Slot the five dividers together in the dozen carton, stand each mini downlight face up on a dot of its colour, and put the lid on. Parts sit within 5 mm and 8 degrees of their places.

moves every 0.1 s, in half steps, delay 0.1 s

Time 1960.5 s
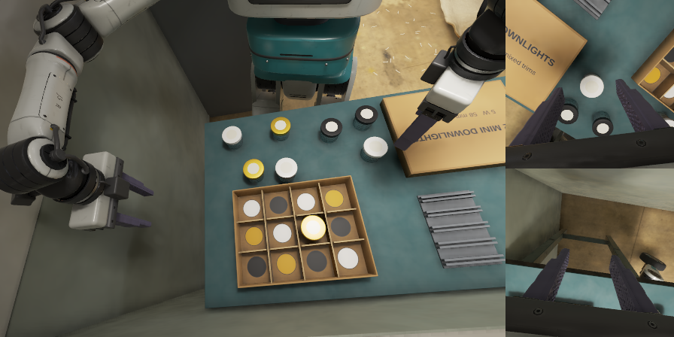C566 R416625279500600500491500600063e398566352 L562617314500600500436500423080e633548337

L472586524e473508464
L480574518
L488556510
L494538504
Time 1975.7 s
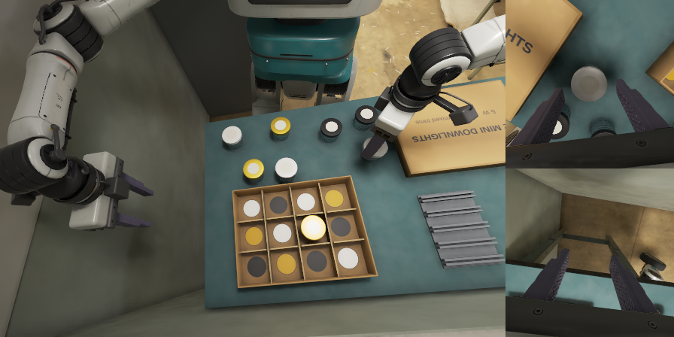C566 R416625279500600500491500600063e398566352 L555641320500600500436500423080e626551327

L518448486
L522430482
L528414476
L532406473
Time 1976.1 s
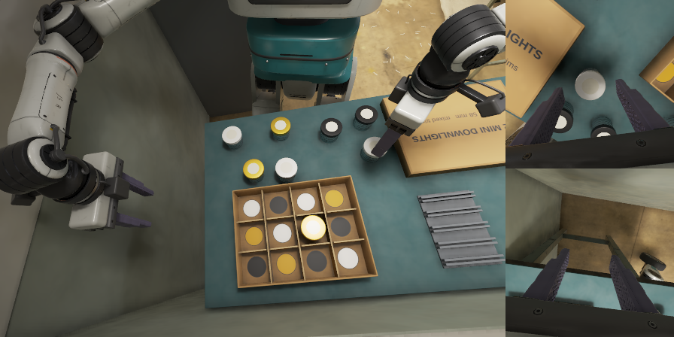C566 R416625279500600500491500600063e398566352 L558630317499600500436499423080e631549333

L530412475e512482528
L526426480
L520446484
L512464490
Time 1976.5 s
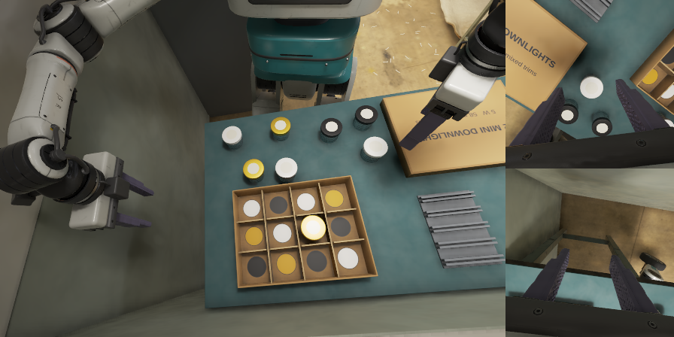C566 R416625279500600500491500600063e398566352 L565611312499600500436499423080e635547340

L506482496
L502494498500500498500
hold
hold
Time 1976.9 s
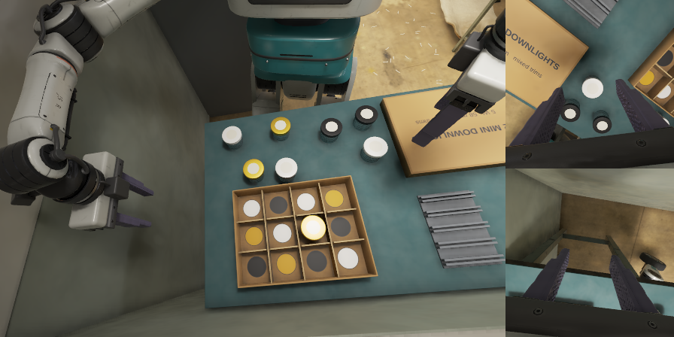C566 R416625279500600500491500600063e398566352 L566606310500600500436500423080e635546341

L494516504
L486534510
L478554518
L470570525
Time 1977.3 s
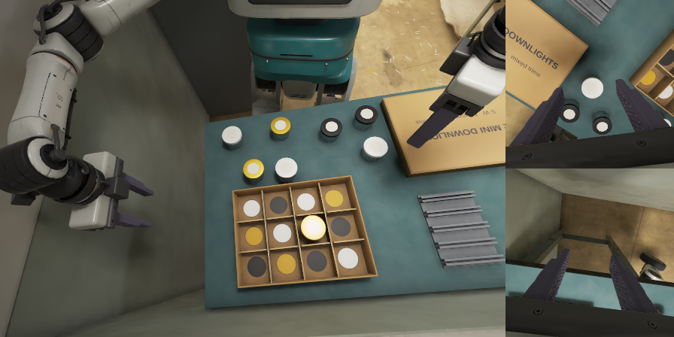C566 R416625279500600500491500600063e398566351 L565609311500600500436500423080e634546339

L466584529e482502472
L464592529e475502464
L470586525e473510462
L478574518e477514468
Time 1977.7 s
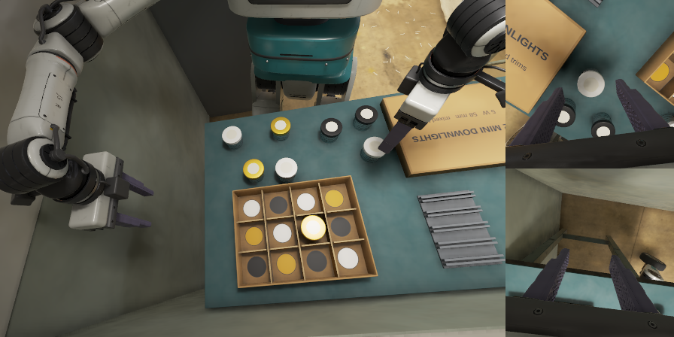C566 R416625279500600500491500600063e398566351 L558627317501600500436500423080e630547333

L488556510
L494538504
L498520502
L500506500
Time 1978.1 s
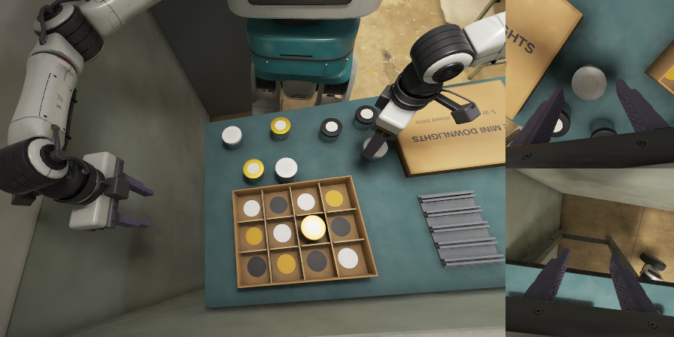C566 R416625279500600500491500600063e398566351 L555640320500600500436500423080e626550327

hold
hold
L504484496
L510466490
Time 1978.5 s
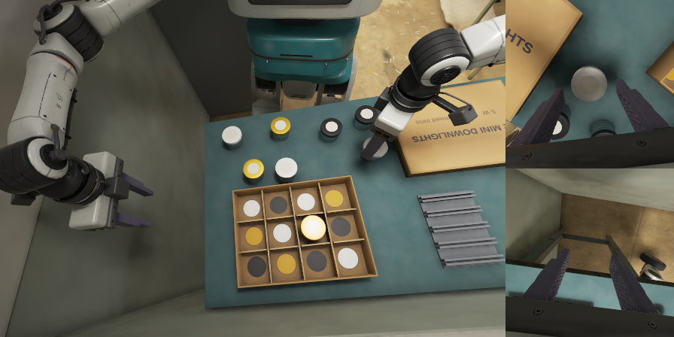C566 R416625279500600500491500600063e398566351 L555641320500600500436500423080e626551327

L518446484
L526430482
L530414477
L532406473e521482536
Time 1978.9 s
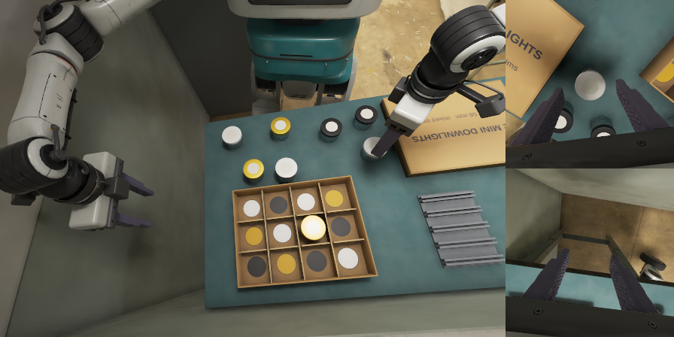C566 R416625279500600500491500600063e398566351 L558630317500600500436500423080e631549333

L528412476
L524426480
L520446484
L514464488
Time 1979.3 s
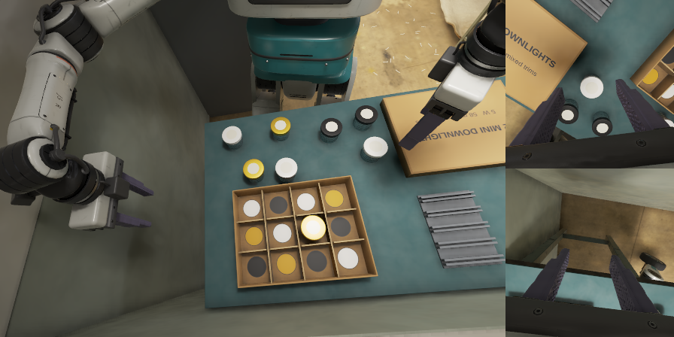C566 R416625279500600500491500600063e398566351 L565611312500600500436500423080e635547340

L506482496
L502494498
hold
hold
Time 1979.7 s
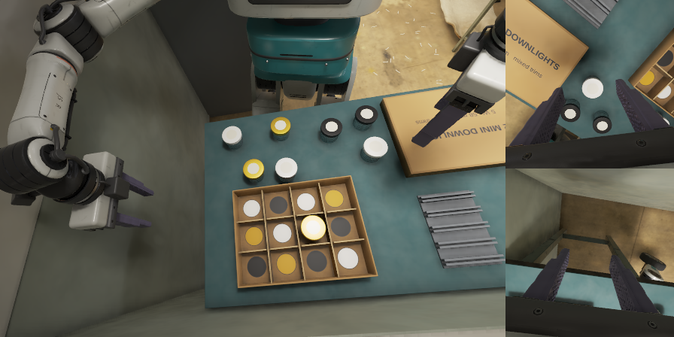C566 R416625279500600500491500600063e398566351 L566606310500600500436500423080e635546340

L492516506
L486534512
L478554518
L470570525e488500480
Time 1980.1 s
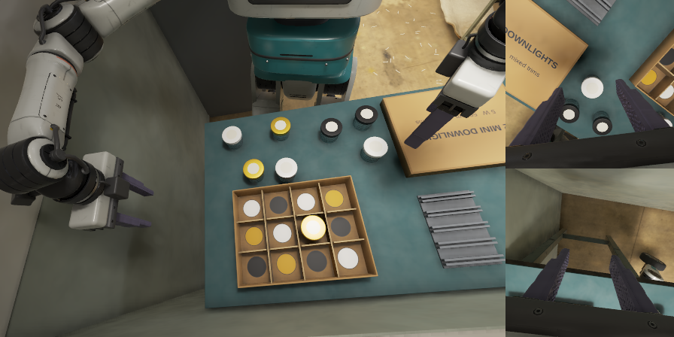C566 R416625279500600500491500600063e398566352 L564611312500600500436500423080e634546339

L466584529e482500472
L466590529e475506464
L472586524
L478574518500502502500
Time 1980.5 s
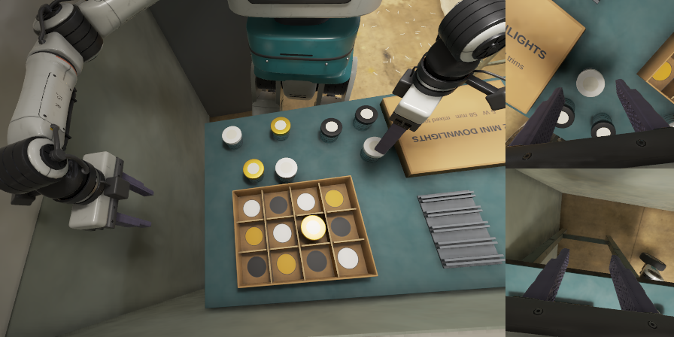C566 R416625279500600500491500600063e398566352 L557629318501600500436501423080e630547333

L486556510
L494540504
L500520502
L500506500
